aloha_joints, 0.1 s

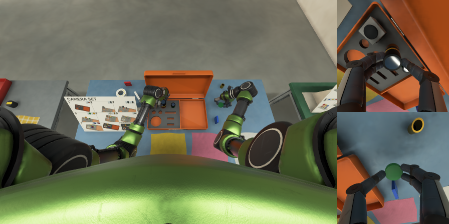R joints 31 10 82 38 -102 78, 482 -386 87, 0 -2 -100, -25 -97 2, 32, tips 0 -24 144, 12 25 146, -12 25 146. L joints -20 1 95 19 -60 150, 496 37 98, 0 0 -100, 70 -72 0, 34, tips 0 26 145, 12 -25 146, -12 -25 146. Torso joints 809. Base. Head 0 69. Camera 90 -1 939, 36 0 -93, 0 -100 0
[-0.348, 0.013, 1.653, 0.332, -1.039, 2.616, 0.27, 0.000, 0.026, 0.145, 0.012, -0.025, 0.146, -0.012, -0.025, 0.146, 0.538, 0.177, 1.427, 0.663, -1.776, 1.362, 0.25, 0.000, -0.024, 0.144, 0.012, 0.025, 0.146, -0.012, 0.025, 0.146, 0.809, 0.000, 0.000, 0.000, 0.000, 1.199]

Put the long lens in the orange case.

[-0.346, 0.015, 1.646, 0.336, -1.037, 2.607, 0.15, 0.000, 0.013, 0.142, 0.012, -0.014, 0.143, -0.012, -0.014, 0.142, 0.538, 0.176, 1.428, 0.663, -1.776, 1.362, 0.13, 0.000, -0.011, 0.140, 0.012, 0.014, 0.143, -0.012, 0.014, 0.143, 0.809, 0.000, 0.000, 0.000, 0.000, 1.197]
